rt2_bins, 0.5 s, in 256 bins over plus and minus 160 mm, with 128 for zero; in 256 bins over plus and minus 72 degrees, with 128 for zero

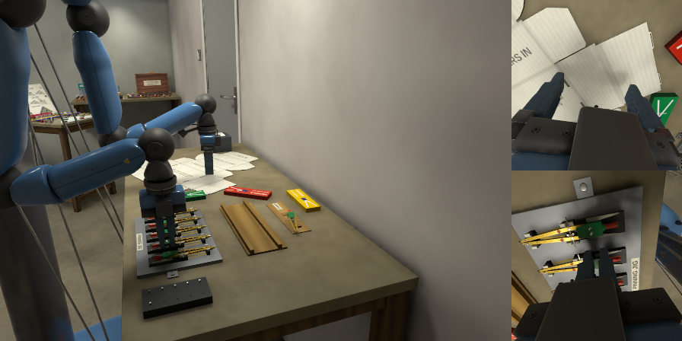R 301 -201 39, 0 0 -100, -98 -20 0, 11. L 399 287 57, 0 0 -100, 0 -100 0, 94. Base. Camera 420 -941 441, 11 94 -31, 99 -13 -2

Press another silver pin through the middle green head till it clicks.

0 127 104 140 128 128 128 225 128 128 128 128 128 128 0 128 128 128
